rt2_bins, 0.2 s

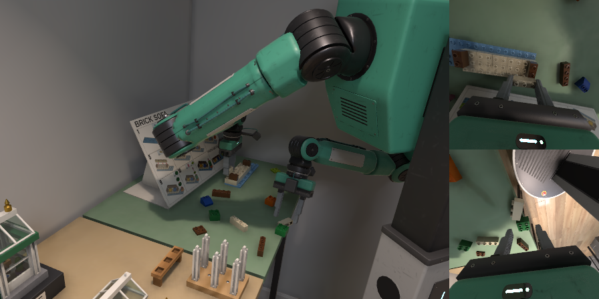R 196 166 53, -23 28 -93, -79 -62 1, 50. L 526 213 56, -4 1 -100, -71 71 4, 47. Base. Camera -521 694 608, 85 -37 -38, -37 -93 7

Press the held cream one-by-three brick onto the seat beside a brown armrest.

0 128 128 128 128 128 128 140 127 127 125 128 128 128 177 128 128 128
